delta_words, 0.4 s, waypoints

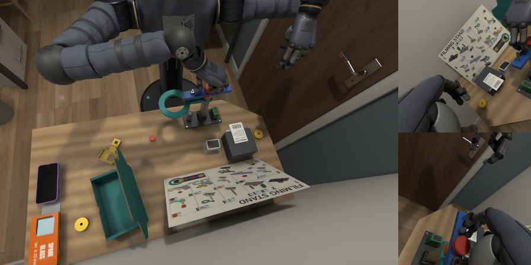R 102 529 382, 1 100 1, 100 -1 3, 42, tips 15 18 124, 24 75 126, 7 75 125, -10 40 66, -21 39 59. L 339 451 464, 0 100 0, 10 0 99, 43, tips 14 -18 124, 24 -76 126, 6 -76 125, -10 -40 66, -22 -39 59. Base. Camera 784, 11 92 36, 99 -12 0

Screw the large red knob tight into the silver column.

R right 1 down 1 tipnear 1 ccw 49 open 1t500500500i500500500m500500500l499501499 L right 0 open 1t500500500i500500500m500500500r500500500l500500500
